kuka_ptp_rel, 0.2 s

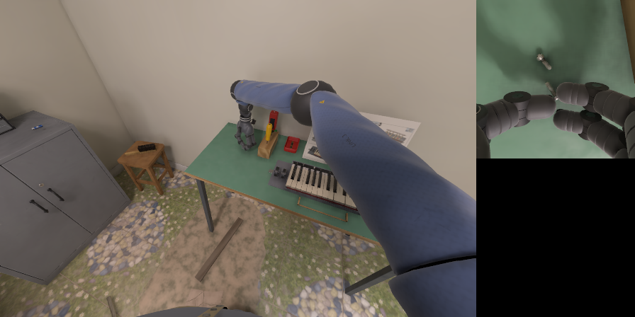R joints 91 -11 -120 38 -73 26 -92, 950 131 20, -5 0 -100, -60 -80 3, 0, tips 0 -11 158, 15 10 160, -15 9 160. Torso joints 687. Base. Camera 132 7 705, 71 14 -69, 19 -98 -1

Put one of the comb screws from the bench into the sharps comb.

PTP_REL {A1 1.37, A2 2.75, A3 2.99, A4 6.81, A5 -0.62, A6 -3.43, A7 4.67}
GRIP(0.4)
